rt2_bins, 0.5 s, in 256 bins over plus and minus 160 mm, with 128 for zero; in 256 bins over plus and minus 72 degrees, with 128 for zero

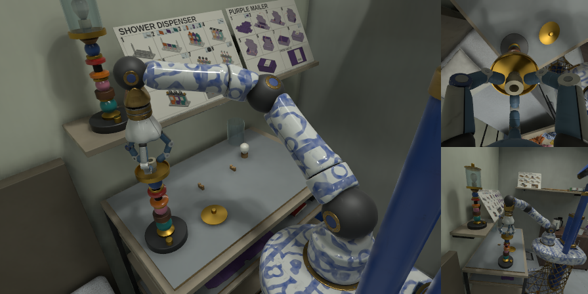R 494 242 298, 0 0 -100, -92 -40 0, 35, tips 0 -26 132, 22 13 132, -22 13 132. Base. Camera -98 485 734, 65 -54 -54, -66 -75 -5

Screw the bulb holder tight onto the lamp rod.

0 128 128 128 128 128 128 210 128 133 129 125 126 128 131 127 128 128 128 128
